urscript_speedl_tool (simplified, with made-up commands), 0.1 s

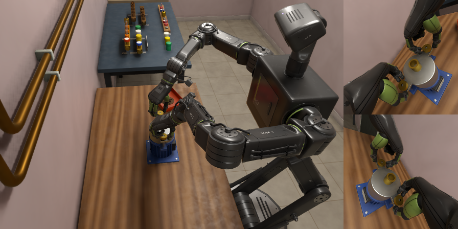R -37 809 928, 0 100 0, -73 0 -68, 34, tips 15 22 125, 24 71 126, 6 70 126, -10 40 66, -21 39 60. L -19 810 783, 0 100 -1, 95 0 -32, 34, tips 15 -22 124, 23 -72 125, 6 -71 126, -10 -40 66, -21 -39 60. Base. Camera 1772, 1 66 75, 100 -2 0

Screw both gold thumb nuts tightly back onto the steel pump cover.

right: speedl(in_tool([0.000, 0.000, 0.000, 0.00, 0.00, 0.00]), a=5)
right: rq_move(186)
right: set_thumb([0.000, 0.016, 0.000])
right: set_index([0.000, -0.032, -0.004])
right: set_middle([0.000, -0.028, -0.004])
right: set_ring([0.000, 0.000, 0.000])
right: set_little([0.000, 0.000, 0.000])
left: speedl(in_tool([0.004, -0.004, -0.004, 0.03, -0.01, -0.13]), a=5)
left: rq_move(182)
left: set_thumb([0.001, -0.012, 0.000])
left: set_index([0.000, 0.018, 0.000])
left: set_middle([0.000, 0.023, -0.010])
left: set_ring([0.000, 0.000, 0.000])
left: set_little([0.000, 0.000, 0.000])
set_base([0.000, 0.000, 0.00])
